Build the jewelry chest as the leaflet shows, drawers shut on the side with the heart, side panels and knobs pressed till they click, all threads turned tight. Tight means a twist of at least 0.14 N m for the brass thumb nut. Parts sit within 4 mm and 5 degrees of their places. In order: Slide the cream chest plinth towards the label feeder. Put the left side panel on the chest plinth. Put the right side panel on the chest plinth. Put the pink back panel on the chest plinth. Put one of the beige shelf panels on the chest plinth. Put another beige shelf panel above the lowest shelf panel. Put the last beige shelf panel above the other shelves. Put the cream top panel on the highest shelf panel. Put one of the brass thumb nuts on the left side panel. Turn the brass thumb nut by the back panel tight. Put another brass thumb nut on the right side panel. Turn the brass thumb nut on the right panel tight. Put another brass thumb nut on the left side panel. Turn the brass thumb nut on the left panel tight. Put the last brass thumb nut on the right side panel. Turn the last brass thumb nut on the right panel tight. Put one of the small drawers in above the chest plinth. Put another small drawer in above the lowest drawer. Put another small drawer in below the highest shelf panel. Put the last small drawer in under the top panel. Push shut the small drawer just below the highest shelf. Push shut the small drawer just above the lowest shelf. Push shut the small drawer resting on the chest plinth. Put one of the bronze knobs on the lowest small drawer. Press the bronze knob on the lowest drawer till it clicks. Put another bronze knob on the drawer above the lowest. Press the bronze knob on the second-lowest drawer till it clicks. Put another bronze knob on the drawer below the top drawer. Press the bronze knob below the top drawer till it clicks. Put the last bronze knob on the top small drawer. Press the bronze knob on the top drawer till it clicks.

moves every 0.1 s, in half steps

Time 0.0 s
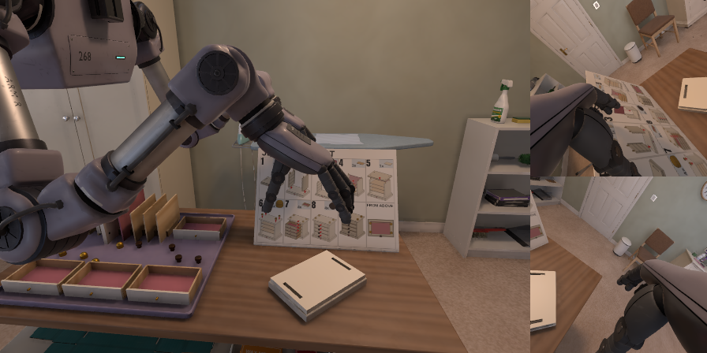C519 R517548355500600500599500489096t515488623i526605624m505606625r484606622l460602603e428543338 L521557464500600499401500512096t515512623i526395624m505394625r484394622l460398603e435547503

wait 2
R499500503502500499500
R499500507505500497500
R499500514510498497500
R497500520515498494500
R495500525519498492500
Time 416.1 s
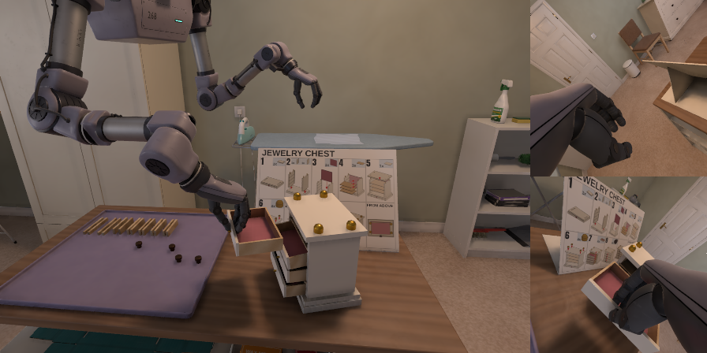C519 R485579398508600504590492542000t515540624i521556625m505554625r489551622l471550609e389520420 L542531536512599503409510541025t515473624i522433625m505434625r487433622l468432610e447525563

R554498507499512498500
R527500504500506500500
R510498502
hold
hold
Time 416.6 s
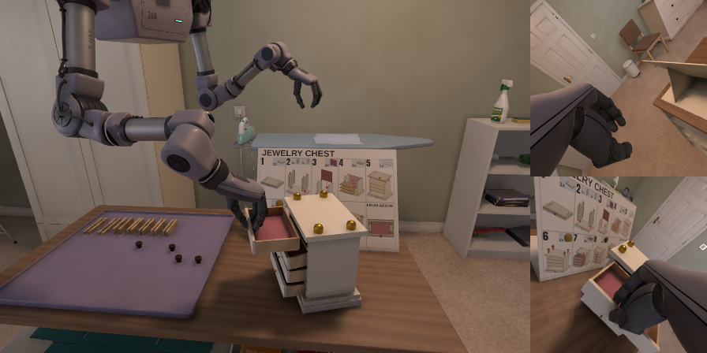C519 R492578399508600503593491537000t515540624i521556625m505554625r489551622l471550609e396522423 L542531536512599502409510541025t515473624i522433625m505434625r487433622l468432610e447525563

R508504502497500495500
R515508503498500492500
R518506504
R515500503
R513498502
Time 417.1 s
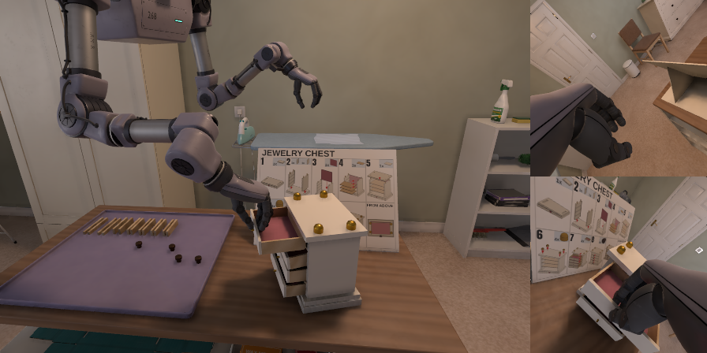C519 R496580399511599502592489537000t515540624i521556625m505554625r489551622l471550609e399522425 L542531536512599502409510541025t515473624i522433625m505434625r487433622l468432610e447525564

R511500503
R513500502
R514500501
Rt504528486m500492496
hold
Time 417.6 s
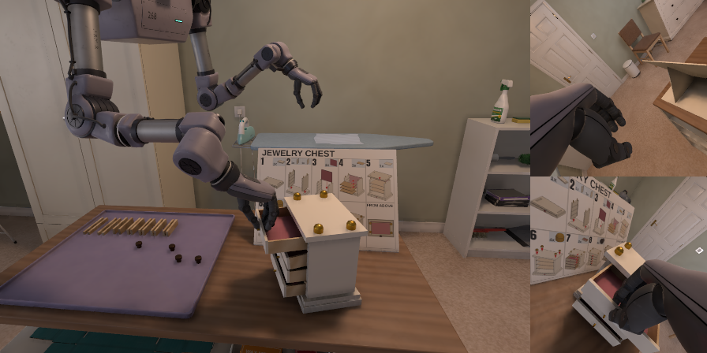C519 R499580400511599502592489537000t515540624i521556625m505554625r489551622l471550609e402523426 L542531536512599502409510541025t515473624i522433625m505434625r487433622l468432610e447525564

hold
hold
R515500503501498488500
R528502505503498476500
R533502507505498468500
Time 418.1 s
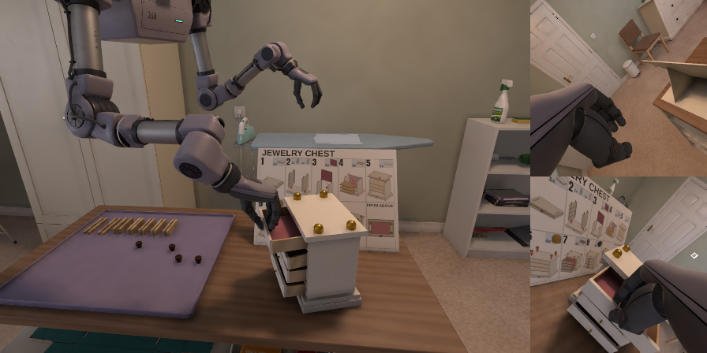C519 R502580400519598503591481538000t516540624i521557626m505554625r489551622l471550609e402523426 L542531536512599502409510541025t515473624i522433625m505434625r487433622l468432610e447525564

R531504506506500465500
R527504504506500465500
R521502500505500468500
R511498499504500478500t503526487i498479490m500491495
hold
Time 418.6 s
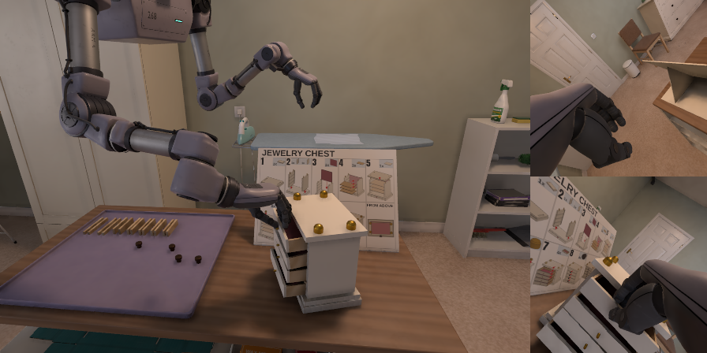C519 R509581401545589508582456537000t516541623i521558626m505555626r489552622l471550609e401522423 L542531536512599502409510541025t515473624i522433625m505434625r487433622l468432610e447525564

Rt503525488r501492496
hold
Rt502519492i499483493m500493496r500494497
Rt500507498i500494498m500497499r500498499
Rt500499500i500501500m500501500r500501500
Rl500501500
R500500500t500499500r500501500l500502500
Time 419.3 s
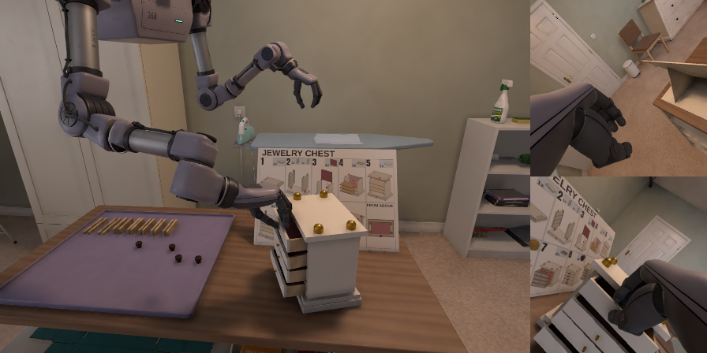C519 R509580402546589508581455536004t516539624i522560626m505556626r489554623l471551609e401522422 L542531536512599502409510541025t515473624i522433625m505434625r487433622l468432610e447525564

Ri500500499m500501500
Rt500498499i500503499m500503499r500503499l499504500
Rt499494499i501506499m500507499r499507499l498507500
Rt499492500r499507499l499506500
Rt499494501i500501500m500503500r499506500l498508500
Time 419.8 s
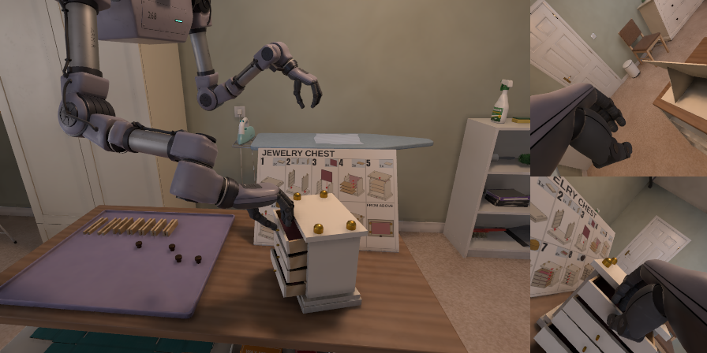C519 R509580402546588508581455536016t516532623i522565625m505562625r488561621l470558609e401522422 L542531536512599502409510541025t515473624i522433625m505434625r487433622l468432610e447525564

Rt499498501i500498500l499506500
R497490499
R495480498
R492470498
R492470498
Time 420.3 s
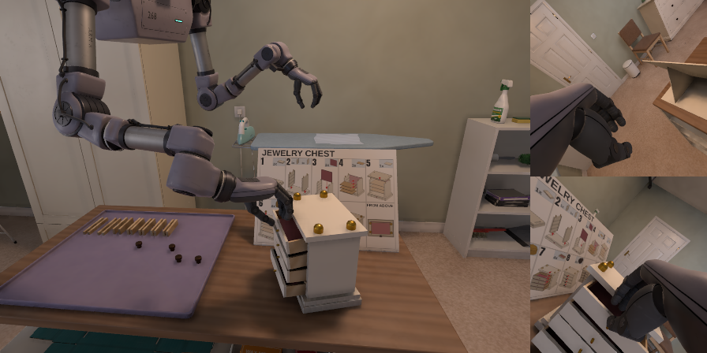C519 R508576401546588508581455536016t515531624i522563625m505562625r488563622l468564609e398521422 L542531536512599502409510541025t515473624i522433625m505434625r487433622l468432610e447525564

R495480498
hold
hold
hold
Rt504501500i500504501m500501500
Rt527512497i502524502m500512504r500506501l500501500
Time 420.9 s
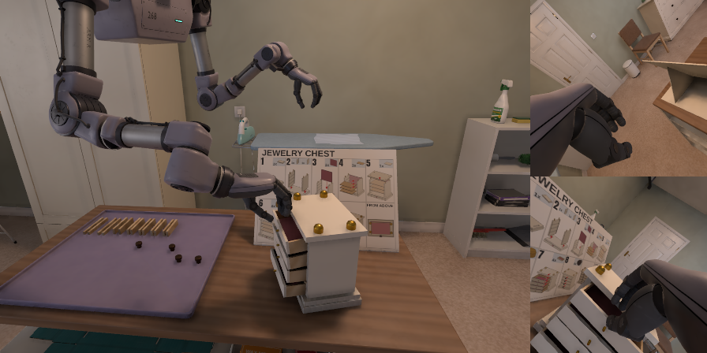C519 R507574401546588508581455536017t518532624i522566626m505563625r488563622l468564609e397521421 L542531536512599502409510541025t515473624i522433625m505434625r487433622l468432610e447525564

Rt545530485i505554493m500544504r498527503l497512500
Rt544547469i507564479m500572490r495558494l493531496
Rt520554459i506551473m500567479r494566480l490546486
Rt497544465i503528478m500544475r495552473l491540481
Rt485527480l494525482
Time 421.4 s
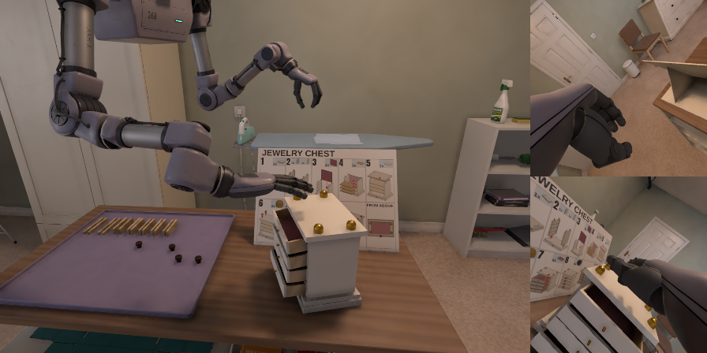C519 R507574401546588508581454536032t564597579i530640600m505647608r480640603l458613594e397521421 L542531536512599502409510541025t515473624i522433625m505434625r487433622l468432610e447525564

Rt491508495i500503497m500506495r499509491
Rt493499504i499494506m500475516r501492507l500502498
Rt494489512i498481517m500420516r505446523l504482512
Rt487483515i497475519m500395476r509403500l513438511
Rt480482513m500424440r507410456l516420477
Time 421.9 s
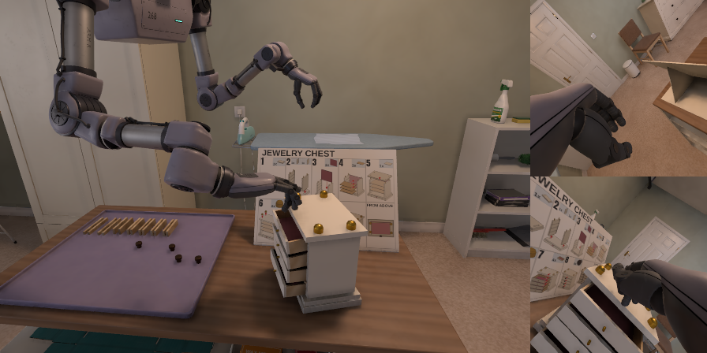C519 R507574401546589508581455536000t547589590i528621616m505551605r488564614l466575604e397521421 L542531536512599502409510541025t515473624i522433625m505434625r487433622l468432610e447525564

Rt483488506i499489506r503450442l511441455
Ri499492504
Rt497495503m500500494l500498484
Rt498497502m500500498r500501494l500500494
R490502494500504504500t499498502i500499500l500501496
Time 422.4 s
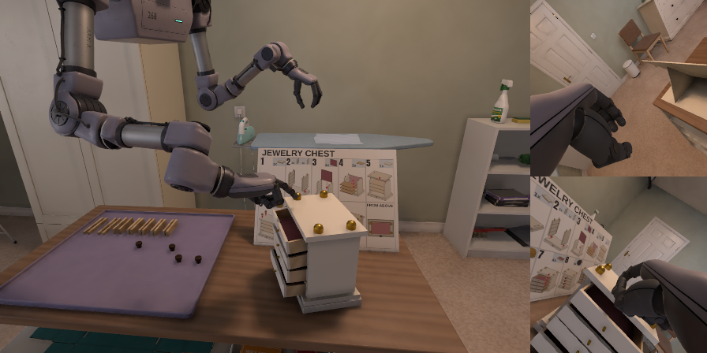C519 R507574401546588508581455536000t533579595i526610622m505540564r489537562l473535557e397521421 L542531536512599502409510541025t515473624i522433625m505434625r487433622l468432610e447525564

R472508481503510510500t499499499r500501497
R453516468503514514500
R441522461504518516500
R442530463504520516500
R447540465503520519500
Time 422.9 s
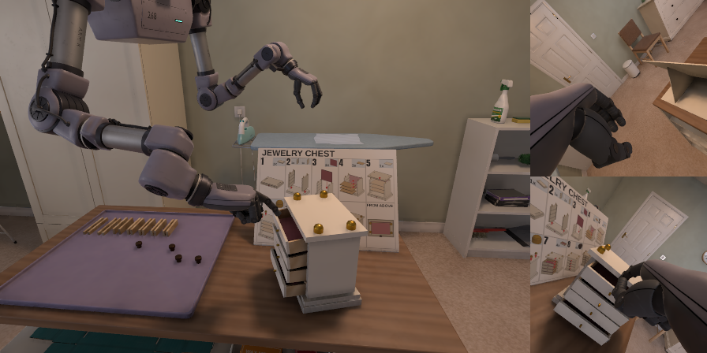C519 R493580393534594505591466522000t532578594i526610621m505540564r489538559l473536555e388519419 L542531536512599502409510541025t515473624i522433625m505434625r487433622l468432610e447525564

R463546474503514514500
R484546488502508508500
R494536497
R501518502
R500504500498500501500
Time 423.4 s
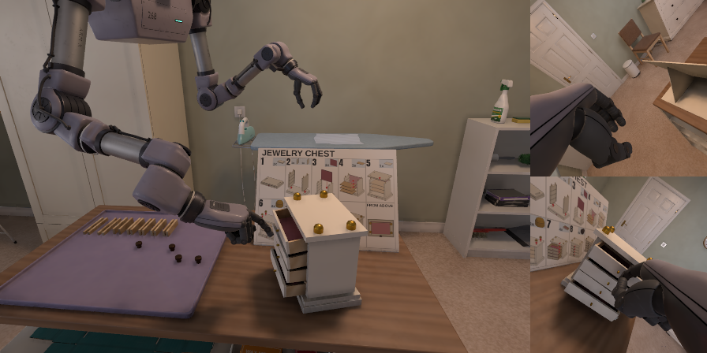C519 R490589390529595505594470516000t532578594i526610621m505540564r489538559l473536555e388520419 L542531536512599502409510541025t515473624i522433625m505434625r487433622l468432610e447525564

hold
hold
R525500505
R549500508
R560498511
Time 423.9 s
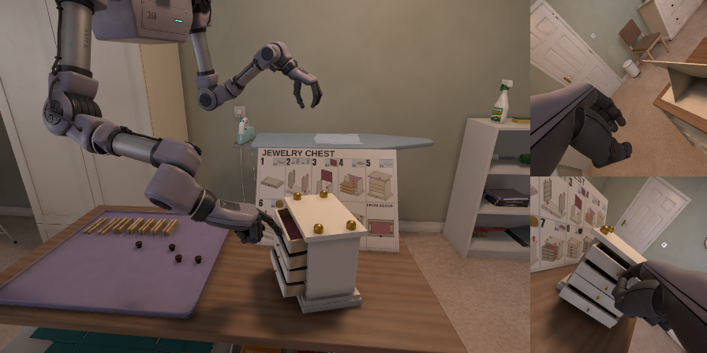C519 R496589391529596505594471517000t532578594i526610621m505540564r489538559l473536555e393521421 L542531536512599503409510541025t515473624i522433625m505434625r487433622l468432610e447525563

R550498509
R538500507
R528500505
R520500503
hold
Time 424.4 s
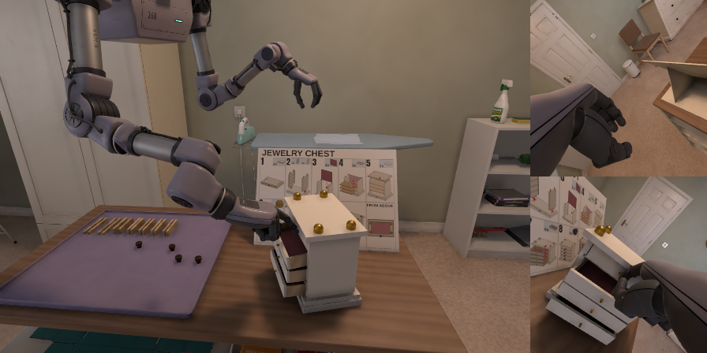C519 R505589393529596505594471517000t532578594i526610621m505540564r489538559l473536555e403522423 L542531536512599502409510541025t515473624i522433625m505434625r487433622l468432610e447525563

R482500496
R450502491
R433508489499500503500
R438514490499500507500
R462530493499500514500
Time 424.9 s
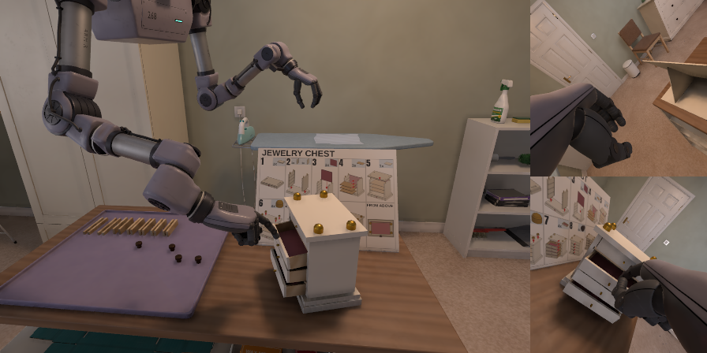C519 R492591390525597504595474517000t532578594i526610621m505540564r489538559l473536555e393521421 L542531536512599502409510541025t515473624i522433625m505434625r487433622l468432610e447525564

R486544496497500520500
R515532503499500514500
R532512505
R545500508
R549498510498500501500
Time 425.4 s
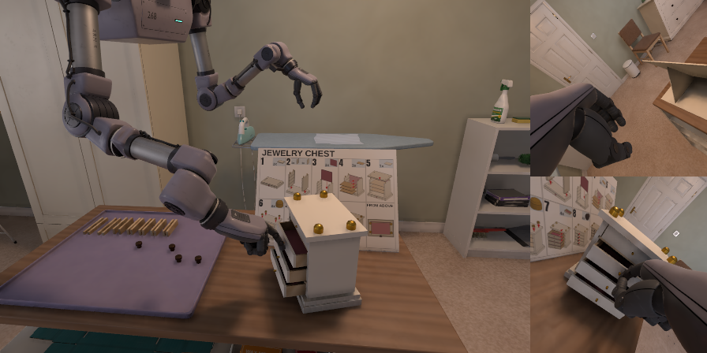C519 R498596391517598503597482517000t532578594i526610621m505540564r489538559l473536555e402522424 L542531536512599502409510541025t515473624i522433625m505434625r487433622l468432610e447525563

R544500510
R532500505
R524500503
hold
R482500496
